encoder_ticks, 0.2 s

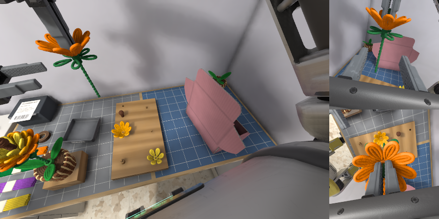R joints 129 -2 -106 65 -48 93 -15, 431 55 1185, 0 0 -100, 98 -22 0, 5. L joints 37 54 -27 101 -36 67 -69, 428 147 1132, -1 -100 -2, -100 1 0, 56. Torso joints 433. Base. Head -22 52. Camera 110 -29 1299, 57 -24 -78, -38 -92 0
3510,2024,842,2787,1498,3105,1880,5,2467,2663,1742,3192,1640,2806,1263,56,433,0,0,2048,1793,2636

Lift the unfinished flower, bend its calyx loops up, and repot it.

3510,2024,842,2787,1498,3105,1880,5,2466,2662,1740,3199,1636,2797,1265,56,433,0,0,2048,1794,2635
